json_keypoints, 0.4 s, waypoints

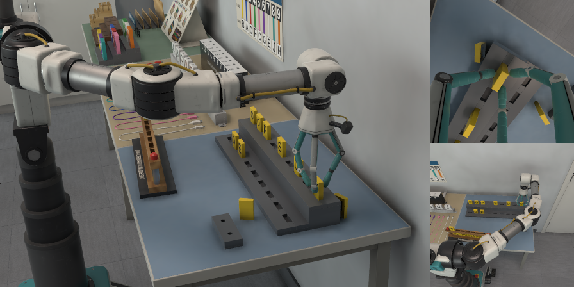R 661 -464 96, 0 0 -100, -100 0 0, 28, tips 0 -20 199, 18 11 199, -18 10 199. Base. Camera 140 -1666 813, 21 89 -42, 97 -25 -6
{"arm": {"points": [661.1, -464.4, 215.9, 685.5, -463.9, 96.0, 637.2, -464.1, 95.9], "thumb": [0.0, -20.2, 199.4], "index": [18.2, 10.9, 199.1], "middle": [-17.5, 10.0, 199.5]}, "base": [0.0, 0.0, 0.000]}

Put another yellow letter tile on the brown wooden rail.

{"arm": {"points": [662.6, -463.8, 210.6, 679.3, -464.2, 90.5, 644.3, -464.3, 90.7], "thumb": [0.0, -11.8, 199.5], "index": [13.5, 7.8, 199.1], "middle": [-11.1, 6.6, 199.5]}, "base": [-0.6, -0.2, 0.000]}
